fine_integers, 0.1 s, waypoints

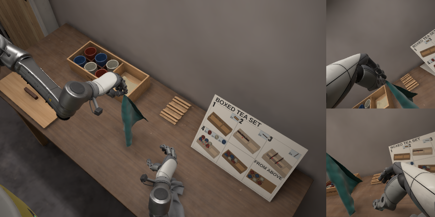R 600 -166 176, 21 80 -56, 98 -16 15, 59, tips 12 13 134, 25 88 135, 6 89 135, -11 89 131. L 646 46 374, 38 1 -93, -93 -1 -38, 0, tips 18 -48 133, 27 -59 136, 6 -51 134, -11 -51 132. Base. Camera 230 -558 1300, 41 38 -83, 66 -75 -2
60025,-16561,17645,-17657,-16272,-10810,5919,1244,1307,13394,2460,8825,13542,641,8866,13501,-1113,8920,13119,64595,4584,37364,-20190,19941,-3829,0,1815,-4760,13303,2656,-5891,13645,569,-5145,13401,-1100,-5143,13165,0,0,0

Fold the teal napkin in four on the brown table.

60018,-16611,17621,-17657,-16270,-10808,5846,1212,1339,13388,2459,8840,13543,639,8871,13499,-1111,8934,13121,64595,4624,37339,-20190,19941,-3829,0,1902,-5784,12915,2289,-4749,13255,649,-5229,13311,-1103,-5295,13163,-16,24,1
